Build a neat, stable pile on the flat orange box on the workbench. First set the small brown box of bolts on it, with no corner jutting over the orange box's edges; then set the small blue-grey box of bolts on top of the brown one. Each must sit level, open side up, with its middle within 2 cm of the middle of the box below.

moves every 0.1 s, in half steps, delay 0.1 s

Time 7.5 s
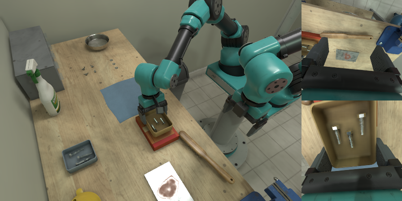C550 R509674366514596474412500452088 L577635336500600499551500414094

R500500496500498500500
R501504491
R502510492
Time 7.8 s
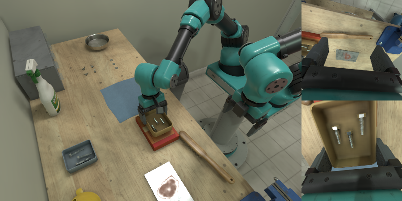C550 R509674366514596475413500451088 L577635336500600499551500414094

R501512494
R501510498
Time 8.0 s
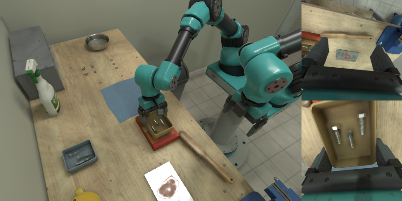C550 R510675365514596475413500451088 L577635336500600499551500414094

R500506500
hold
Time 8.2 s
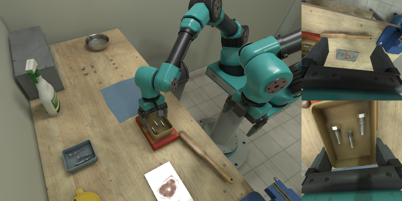C550 R510677365514596475413500451088 L577635336500600499551500414094

hold
R500500500
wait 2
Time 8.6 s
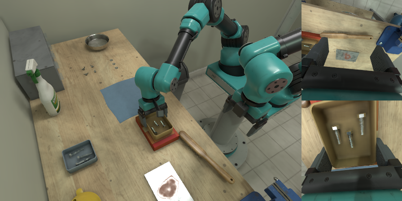C550 R510677365514596475413500451088 L577635336500600499551500414094

R498502503
R496504507
R496504507
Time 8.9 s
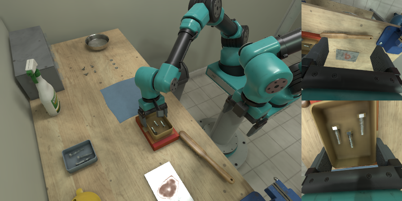C550 R509677365514596475413500451088 L577635336500600499551500414094

R498506503
hold
